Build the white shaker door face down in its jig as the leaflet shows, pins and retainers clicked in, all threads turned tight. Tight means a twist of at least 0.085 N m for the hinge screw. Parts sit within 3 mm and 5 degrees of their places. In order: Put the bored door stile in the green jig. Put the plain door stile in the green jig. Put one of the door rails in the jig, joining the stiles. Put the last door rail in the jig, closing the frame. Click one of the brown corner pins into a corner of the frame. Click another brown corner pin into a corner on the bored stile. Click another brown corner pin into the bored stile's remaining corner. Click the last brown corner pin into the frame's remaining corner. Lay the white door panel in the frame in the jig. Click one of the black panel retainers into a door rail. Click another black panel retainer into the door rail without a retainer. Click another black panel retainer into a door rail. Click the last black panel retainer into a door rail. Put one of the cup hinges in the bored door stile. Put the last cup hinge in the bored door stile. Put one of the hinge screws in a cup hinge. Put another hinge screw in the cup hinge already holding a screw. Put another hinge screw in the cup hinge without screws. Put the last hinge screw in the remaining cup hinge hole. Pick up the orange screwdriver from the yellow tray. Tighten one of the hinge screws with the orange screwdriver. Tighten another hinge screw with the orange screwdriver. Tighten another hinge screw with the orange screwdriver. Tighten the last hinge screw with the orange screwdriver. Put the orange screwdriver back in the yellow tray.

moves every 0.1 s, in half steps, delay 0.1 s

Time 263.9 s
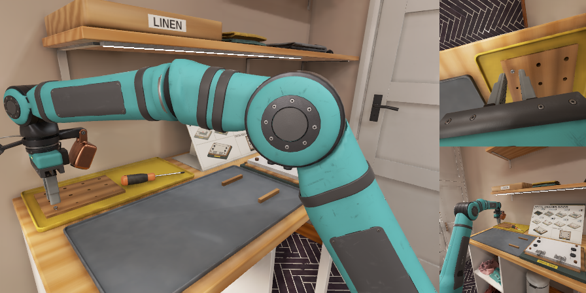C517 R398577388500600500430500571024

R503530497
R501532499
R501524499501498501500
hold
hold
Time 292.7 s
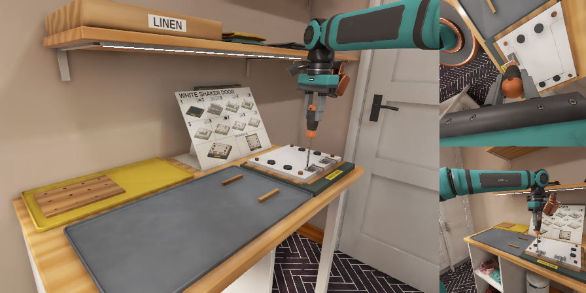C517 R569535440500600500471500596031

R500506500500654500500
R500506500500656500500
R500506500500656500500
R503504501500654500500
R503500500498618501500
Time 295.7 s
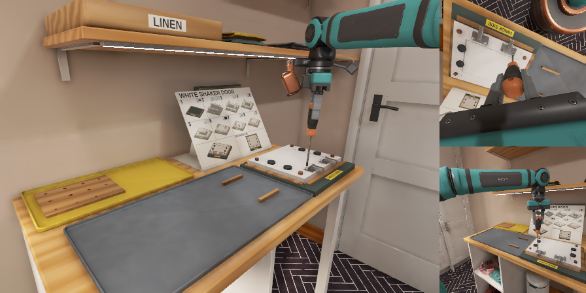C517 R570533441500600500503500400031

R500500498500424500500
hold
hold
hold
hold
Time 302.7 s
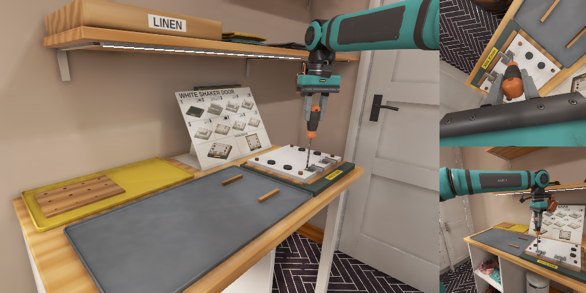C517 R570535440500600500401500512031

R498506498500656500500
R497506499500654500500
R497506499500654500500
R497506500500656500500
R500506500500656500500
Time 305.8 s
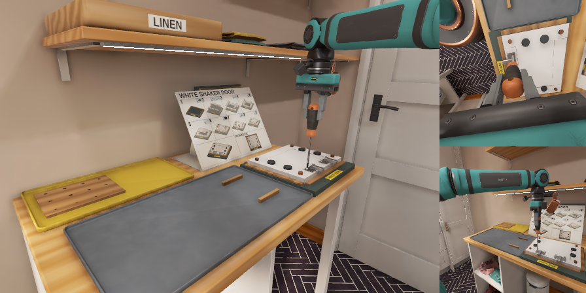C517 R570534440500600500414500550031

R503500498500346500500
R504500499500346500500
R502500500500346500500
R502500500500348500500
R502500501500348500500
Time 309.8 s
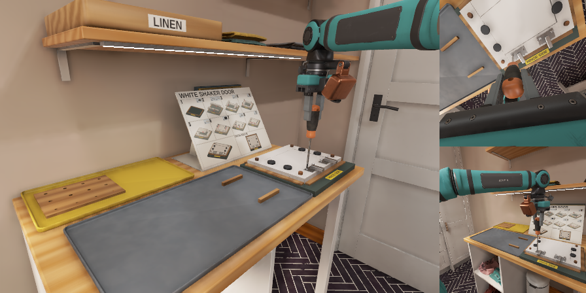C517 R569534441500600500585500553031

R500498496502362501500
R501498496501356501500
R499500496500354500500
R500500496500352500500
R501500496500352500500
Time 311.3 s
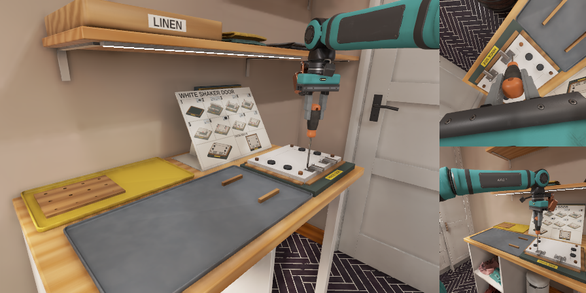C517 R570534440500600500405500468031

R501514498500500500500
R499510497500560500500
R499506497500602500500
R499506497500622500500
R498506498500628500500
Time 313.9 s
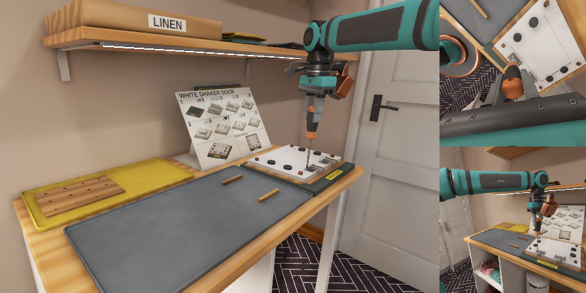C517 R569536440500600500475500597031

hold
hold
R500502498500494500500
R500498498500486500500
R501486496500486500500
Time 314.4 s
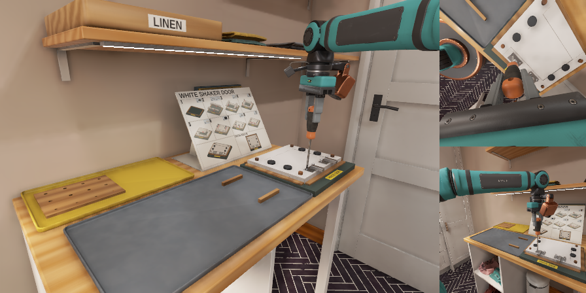C517 R569536440500600500475500597031

R501472496500482500500
R504470499500456500500
R505480504500418500500
R508492507500384500500
R510498507500364500500
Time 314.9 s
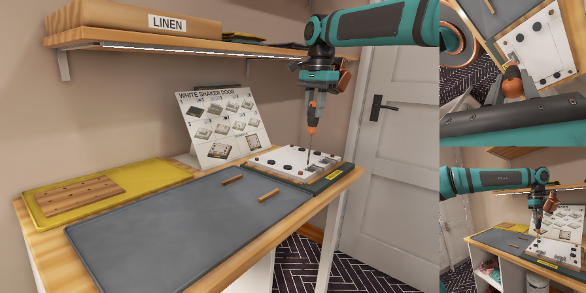C517 R570532441500600500442500581031

R511498508502356501500
R511500509501354501500
R511500510501352502500
R510500509500352500500
R512498508500352500500
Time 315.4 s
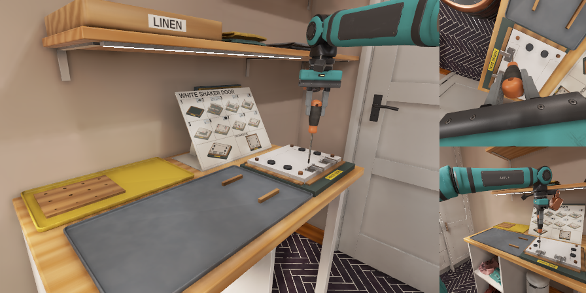C517 R572532443500600500400500497031

R512498508500352500500
R511498507500350500500
R512500508500350500500
R511500508500350500500
R511500509500352500500
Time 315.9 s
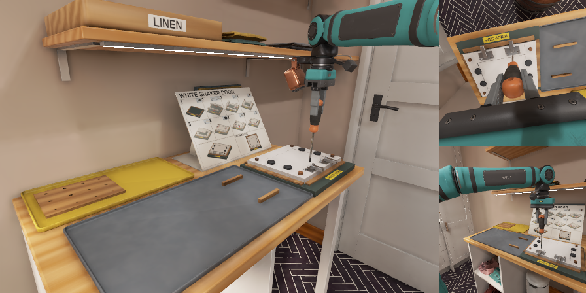C517 R574531445500600500448500414031

R511500510500352500500
R512500509500350500500
R511500508500350500500
R512500507500352500500
R511500507500356500500
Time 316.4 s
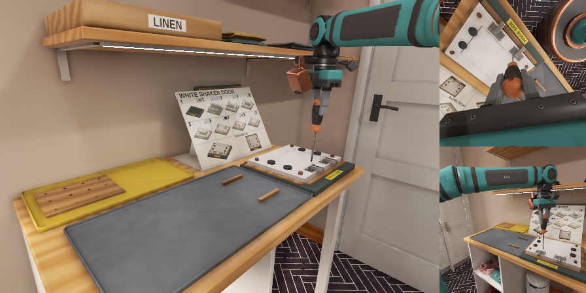C517 R576531447500600500544500410031

R510500507500368500500
R506506505500404500500
R503512503
R502518499499478498500
R502520499499500498500
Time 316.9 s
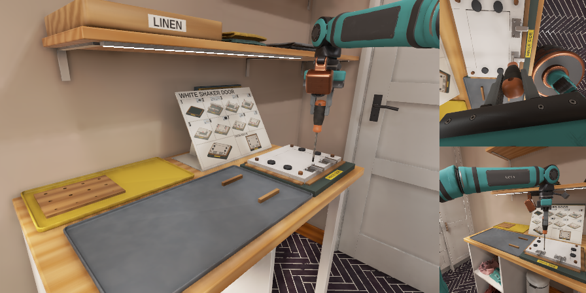C517 R577533448500600500587500452031

R502516499500544500500
R502510499500590500500
R501508497501628502500
R500506497501646502500
R501506496502652501500
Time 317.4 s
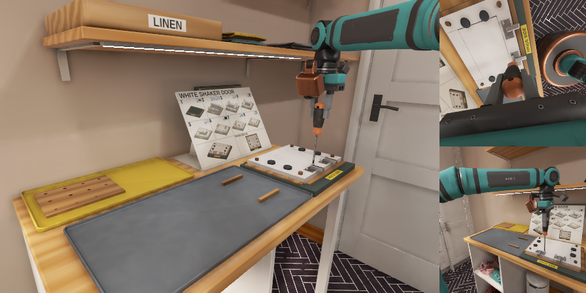C517 R578534448501600500550499413031

R500506496502654501500
R501506496502656501500
R500506496500656500500
R500506496500656502500
R499506496500656500500
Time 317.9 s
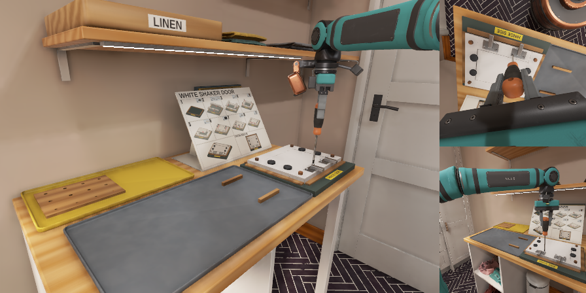C517 R578534448500600499452499413031

R498506497502656499500
R497504497502656499500
R500504497500656500500
R499506497502656501500
R499506498502656500500
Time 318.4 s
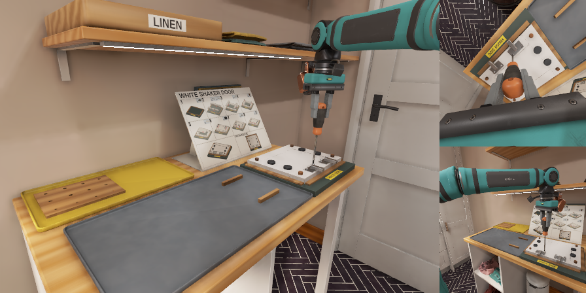C517 R577534447500600499400500497031

R498504498500654498500
R498504498500654498500
R499504498500656500500
R499504498500656500500
R499504499500656500500
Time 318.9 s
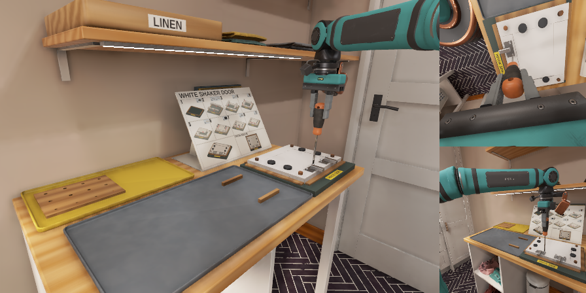C517 R577534447499600500446499584031

R500506500498656499500
R500506500498656499500
R500506500500656500500
R500506500500656500500
R500506500500656500500
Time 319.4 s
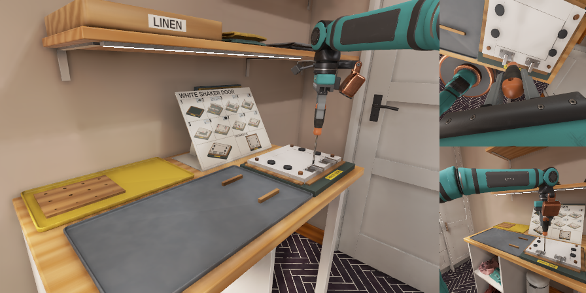C517 R577534448500600501545499589031

R502506499498648501500
R502506499498610501500
hold
hold
hold
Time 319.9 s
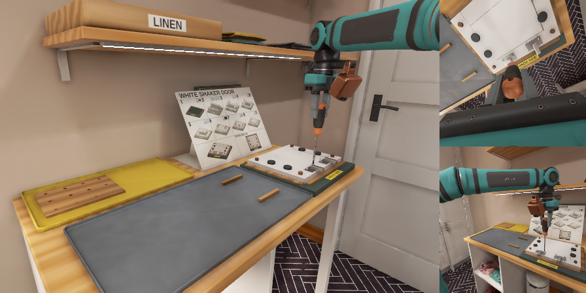C517 R577534448500600500591500541031

hold
hold
R499498497
R499490497500494500500
R500490496500456500500
R500490496500410500500
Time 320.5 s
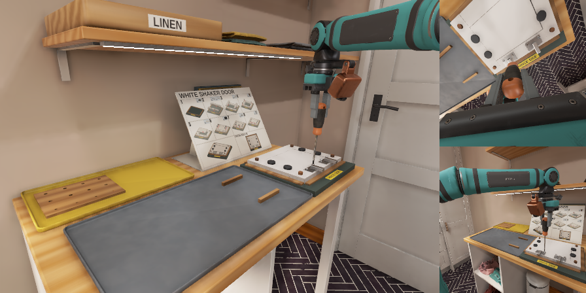C517 R577534448500600500590500544031

R500496496500372500500
R499498497500354500500
R499500496500350500500
R499500496500348500500
R500500496500348500500
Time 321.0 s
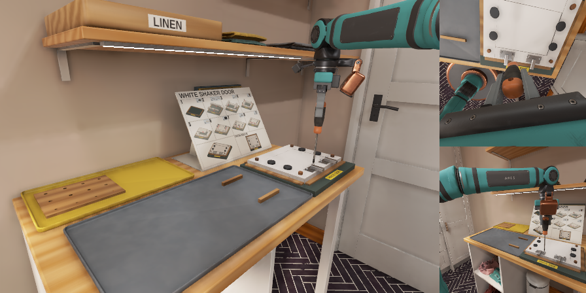C517 R577533448500600500519500598031

R501500496500346500500
R502500496502346500500
R503500497502346500500
R502500496502348501500
R502500497500348500500
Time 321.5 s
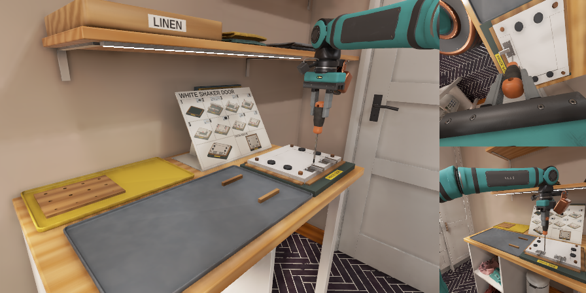C517 R577533447500600500426500567031

R503500497500346500500
R503500498500346500500
R502498499500346500500
R502498500500346500500
R502500500500346500500
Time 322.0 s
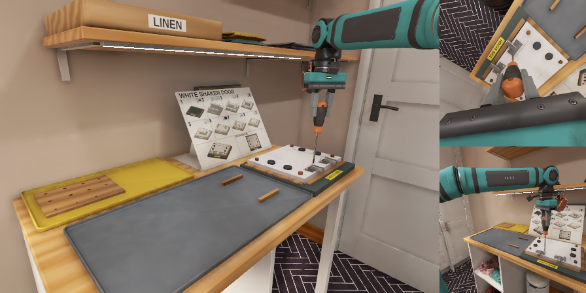C517 R577533447500600500404500471031

R502500499500346500500
R501500498500346500500
R500500500500346500500
R500500500500346500500
R500500500498348501500
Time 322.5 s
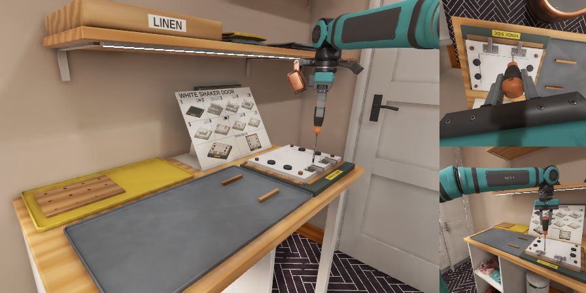C517 R578533448500600500476500403031

R500502500498352500500
R500508500498388500500
R500514500500438500500
R501514498500512500500
R502510496500578500500
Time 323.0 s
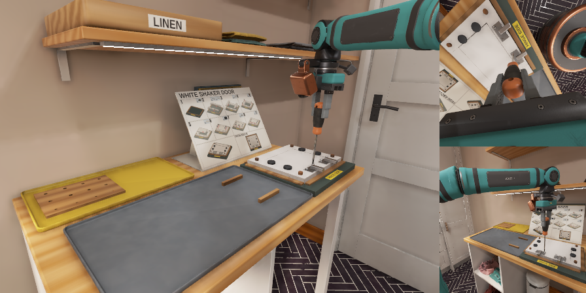C517 R578534448500600499540499408031

R500504496502622501500
R501506496500644500500
R501506496500652500500
R500506496500654500500
R499504496500656500500
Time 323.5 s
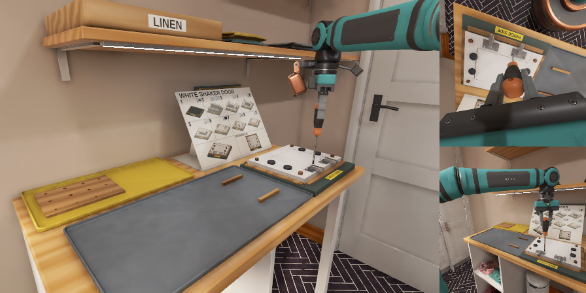C517 R578534448500600499454499411031

R498504496500656500500
R499504496500656500500
R498504496500656500500
R497504496500656500500
R499504498500656500500
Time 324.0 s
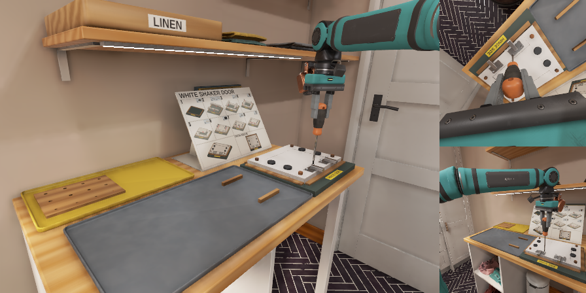C517 R578535447500600500400500494031

R498504498500656500500
R498506498500656500500
R497506499500656500500
R497506499500656500500
R499506499500656500500
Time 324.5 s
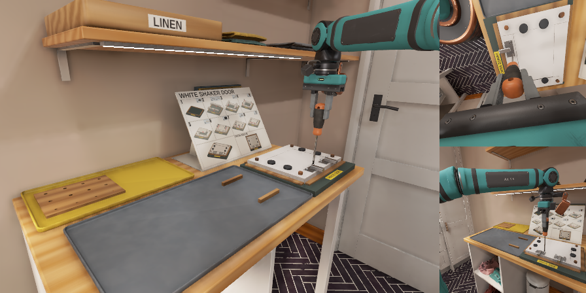C517 R577535447500600500443500582031

R498506499500656500500
R500506500500654500500
R500506500500654500500
R500506500498656500500
R500506500498656500500
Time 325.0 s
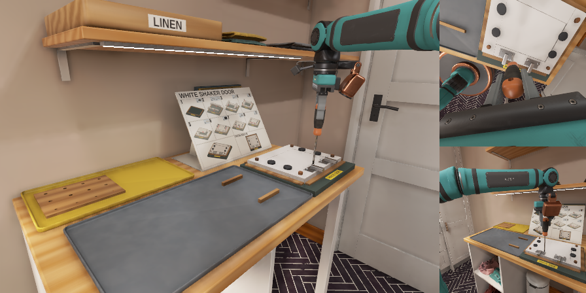C517 R577535448500600500541499591031

R502504499498654501500
R502498499500618500500
R501492499
R499490497500496500500
R500490496499430502500
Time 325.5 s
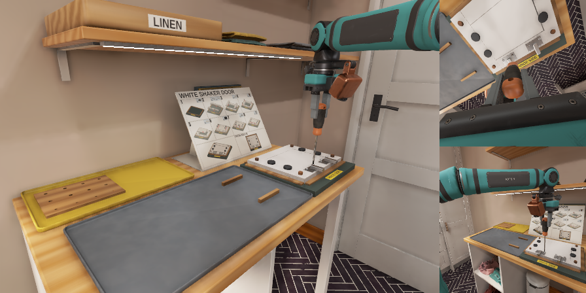C517 R577534448500600500590500544031

R500494496499380502500
R500498496500358500500
R500500497501350499500
R499500496502348499500
R500500496502348499500
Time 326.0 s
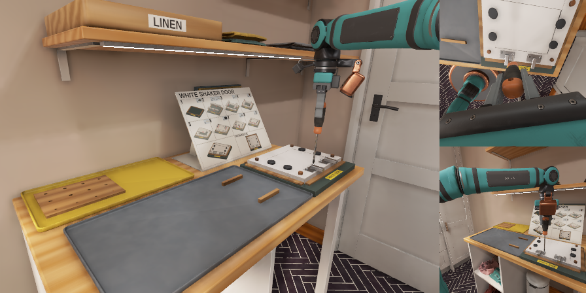C517 R577533448500600500523500597031

R501500496500348500500
R502500496500346500500
R501500496500346500500
R501500496500346500500
R502500497502346501500
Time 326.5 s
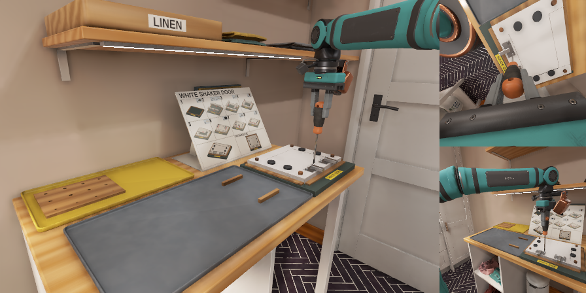C517 R577533447500600500429500570031

R503500497501346501500
R503500498501346502500
R502500499500348500500
R502500500500348500500
R502500500500348500500
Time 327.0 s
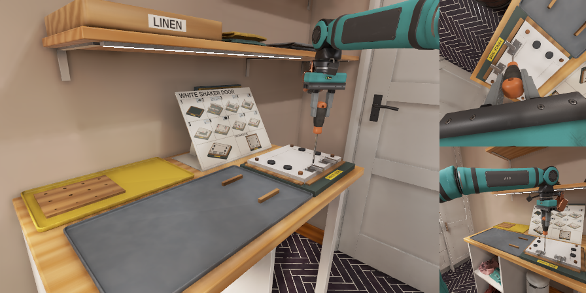C517 R577533447500600500403500475031

R502500499500346500500
R503500499500346500500
R500500500500346500500
R500500500500346500500
R500500500500346500500
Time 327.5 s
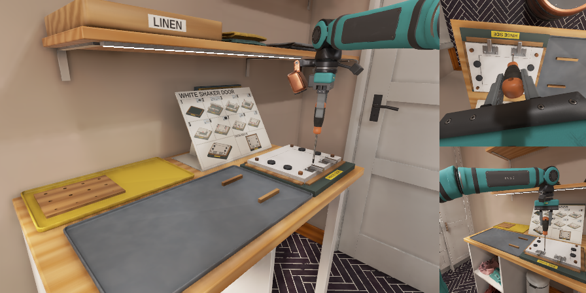C517 R578533448500600500472500404031

R500500500500348500500
R500500500500380500500
R500500500498424500500
hold
hold
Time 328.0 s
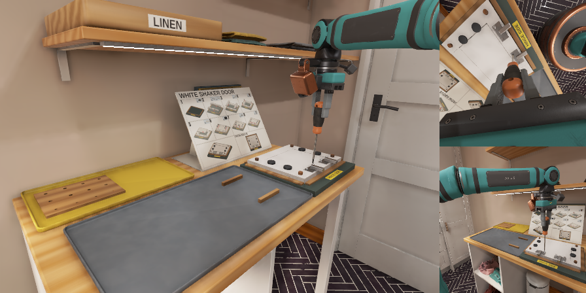C517 R578533448500600499543500410031

R499500497500496500500
hold
hold
R501508498
R501514498500508500500
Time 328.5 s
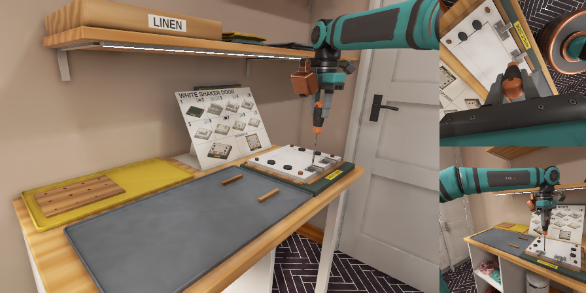C517 R577533448500600499545499411031

R502514496500546500500
R502508496501590498500
R500504496500626500500
R501504496500646500500
R500506496500652500500
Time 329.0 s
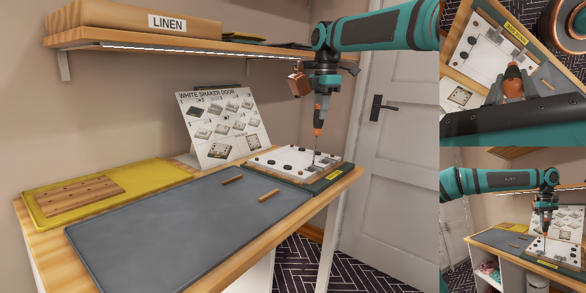C517 R578535448500600500492500400031

R500504496500654500500
R499504496500654500500
R500504496500654500500
R499504496500654500500
R498504496500656500500
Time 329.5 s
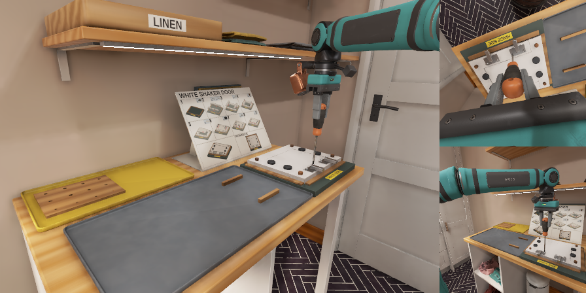C517 R578535447500600500410500456031

R497504496500656500500
R499504498500656500500
R498504498500654500500
R498506498500654500500
R497506499500654500500
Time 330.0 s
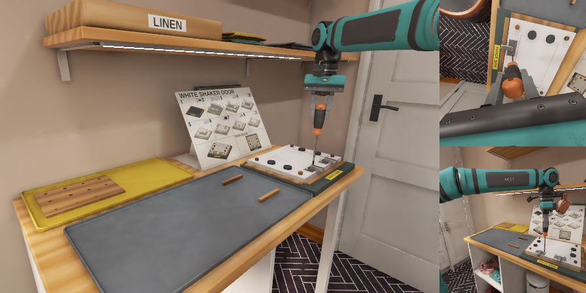C517 R577535447500600500416500554031

R499506498500656500500
R499506499500656500500
R498506499500656500500
R498506499500654500500
R500506500500654500500
